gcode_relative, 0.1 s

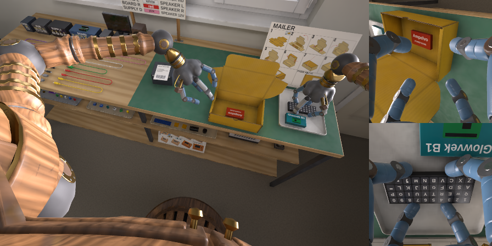R 796 -432 784, 0 1 -100, 71 71 0, 74, tips 0 -50 177, 47 -4 178, -5 43 177, -44 4 177. L 637 68 927, 1 -63 -78, -72 54 -45, 85, tips 0 52 179, 52 0 179, 0 -52 179, -53 0 179. Base. Camera 104 17 1541, 50 14 -86, 26 -97 0

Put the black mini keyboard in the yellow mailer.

T1 G91 G1 X0.0 Y0.1 Z8.1 A0.0 B0.0 C0.0 S58.3
T1 M100 (ring) -0.5 -1.2 0.0
T2 G91 G1 X0.0 Y0.0 Z0.0 A0.0 B0.0 C0.0 S85.1
